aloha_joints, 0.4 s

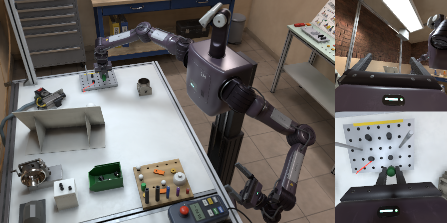R joints 88 76 -118 50 -63 3 -11, 363 -738 88, -6 -25 -97, -98 18 1, 24. L joints 121 140 -133 96 -40 101 -147, 251 442 320, 45 -69 57, -84 -55 0, 110. Torso joints 859. Base. Camera 858 959 1282, -38 -65 -65, -88 48 3
[2.110, 2.442, -2.319, 1.669, -0.706, 1.765, -2.558, 1.00, 1.532, 1.331, -2.055, 0.878, -1.103, 0.055, -0.189, 0.22, 0.859, 0.000, 0.000, 0.000]

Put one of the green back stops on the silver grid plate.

[2.110, 2.443, -2.319, 1.669, -0.706, 1.766, -2.558, 1.00, 1.469, 1.299, -2.060, 0.827, -1.054, 0.103, -0.169, 0.14, 0.859, 0.000, 0.000, 0.000]
